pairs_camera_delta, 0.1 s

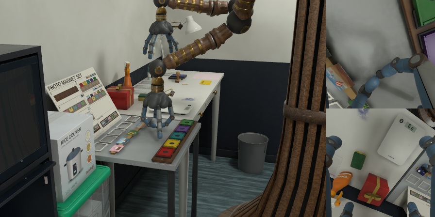R -10 -306 2043, 0 95 30, -53 26 -81, 195, tips 0 -110 179, 109 0 179, 0 109 179, -109 0 179. L -26 89 1742, 0 95 30, 100 -3 8, 14, tips 0 16 162, 137 0 165, 0 -17 162, -140 0 163. Base. Camera 631, 0 -95 -30

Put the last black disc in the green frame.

R: position x=+0 y=+0 z=+0 rotation rx=+0.0 ry=+0.0 rz=+0.1 | L: position x=+22 y=-25 z=+1 rotation rx=-0.1 ry=+0.1 rz=-0.1 grip=-2 thumb thumb_x=+0 thumb_y=-1 thumb_z=-1 index index_x=+0 index_y=+0 index_z=+0 middle middle_x=+0 middle_y=+2 middle_z=-1 ring ring_x=+2 ring_y=+0 ring_z=+2 | base forward=+0 left=+0 turn_left=+0.0
